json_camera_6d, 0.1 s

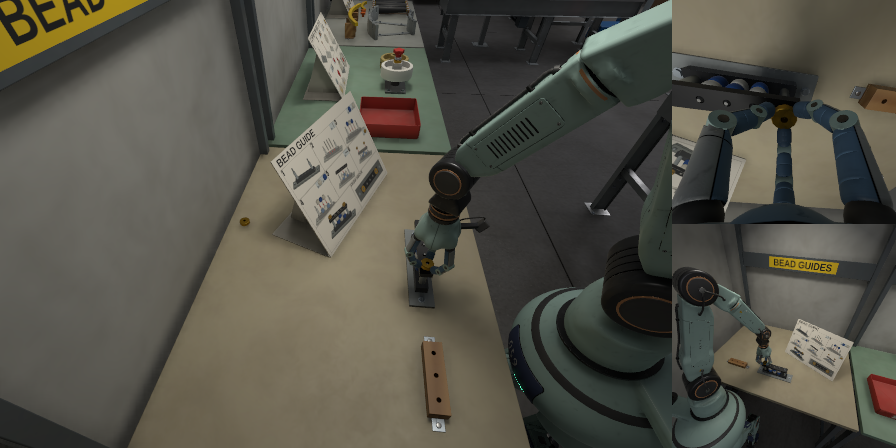R 208 87 754, 0 70 71, -45 64 -63, 24, tips 0 -20 147, 18 10 147, -17 10 146. Base. Camera 703, -1 -70 -71
{"arm": {"position": [0.208, 0.087, 0.754], "rotation": [0.893, 0.322, -0.314, -0.449, 0.638, -0.626], "gripper": 0.024, "thumb": [0.000, -0.020, 0.147], "index": [0.018, 0.010, 0.147], "middle": [-0.017, 0.010, 0.146]}, "base": [0.000, 0.000, 0.000]}

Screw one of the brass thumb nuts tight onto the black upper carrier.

{"arm": {"position": [0.208, 0.087, 0.754], "rotation": [0.583, 0.579, -0.571, -0.813, 0.418, -0.406], "gripper": 0.009, "thumb": [0.000, -0.009, 0.143], "index": [0.005, 0.003, 0.141], "middle": [-0.007, 0.004, 0.141]}, "base": [0.000, 0.000, 0.000]}
